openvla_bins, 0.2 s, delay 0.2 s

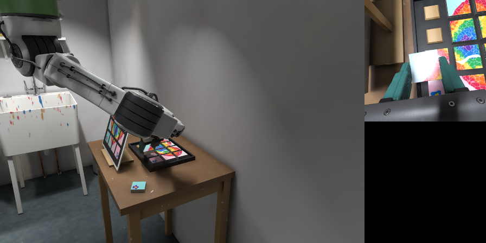R -157 117 1062, -33 61 72, 83 -17 53, 49. Base. Camera 525, 1 -95 -32

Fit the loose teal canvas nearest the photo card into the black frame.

123 127 148 124 132 125 107 128 128 128
